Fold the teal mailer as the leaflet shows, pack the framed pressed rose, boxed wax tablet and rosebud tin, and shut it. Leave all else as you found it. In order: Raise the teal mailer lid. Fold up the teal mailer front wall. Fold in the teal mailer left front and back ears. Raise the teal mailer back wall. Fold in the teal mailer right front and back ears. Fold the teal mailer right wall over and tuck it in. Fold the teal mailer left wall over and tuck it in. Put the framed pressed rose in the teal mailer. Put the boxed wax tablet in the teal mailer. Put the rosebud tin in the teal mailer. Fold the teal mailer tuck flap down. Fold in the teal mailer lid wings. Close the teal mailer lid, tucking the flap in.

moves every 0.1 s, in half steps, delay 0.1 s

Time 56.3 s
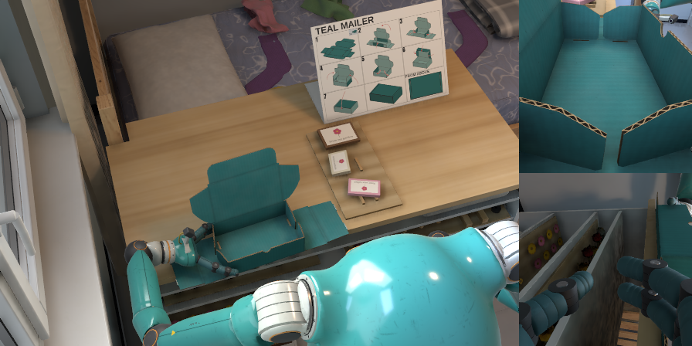C550 R551904509403525494475403498018t500482645i512517646m488517646e656878456 L468886510592531525526499404126t500581642i512422644m488424645e437854426

Lt500493503i500504502m500506502
Lt500485506i500510504m500512504
Lt500476508i500518506m500519506
Lt500473508i500520506m500521506
L500500500500502500500t500471508i500521506m500523505
L500500500500504500500m500523505
L501500498500506500500
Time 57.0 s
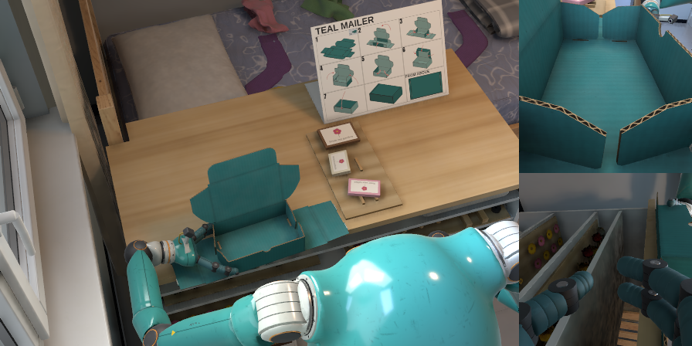C550 R551904509403525494475403498018t500482645i512517646m488517646e656878456 L468886510592531524526499403126t500578644i512427646m488428647e436854427

L499500497500506500500
L499500497500506500500
L499500497500506500500
hold
hold
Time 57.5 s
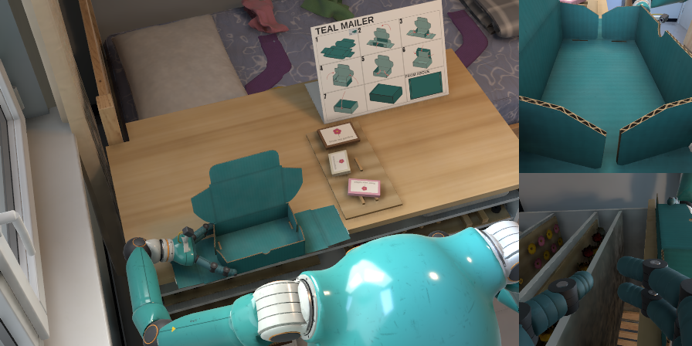C550 R551904509403525494475403498018t500482645i512517646m488517646e656878456 L468886510593530519521499402126t500578644i512427646m488429647e436854429

hold
R496504511 L500504500t500472508i500518506m500524506
R493506523 L500506500
R493506529 L500508500
R493506529
